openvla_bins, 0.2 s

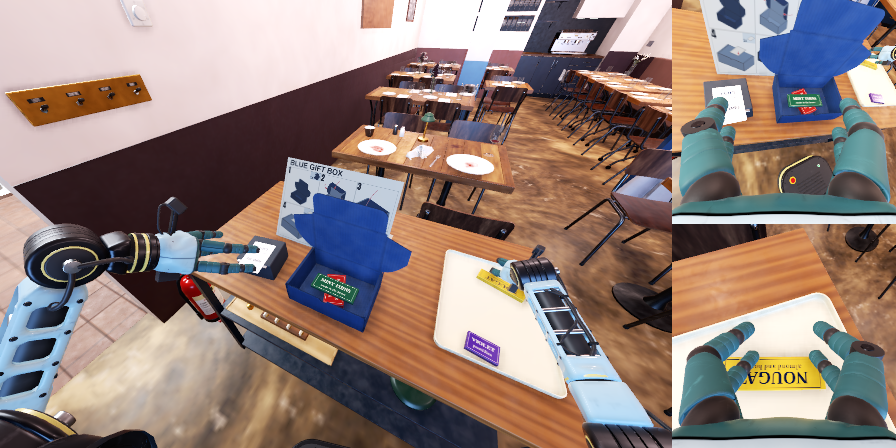R 548 161 692, 48 22 85, 72 46 -52, 60, tips 19 -38 131, 19 38 131, -19 38 131, -19 -38 131. L -217 54 466, 55 7 83, 81 19 -56, 112, tips 19 66 131, 19 -66 131, -19 -66 131, -19 66 131. Base. Camera 621, 0 -75 -66

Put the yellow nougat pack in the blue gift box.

115 139 117 125 138 142 137 128 128 128 128 128 128 128 128 128 128 128 128 128 128 128 128 128 128 255 128 128 128 128 128 128 128 128 128 128 128 128 128 128 128
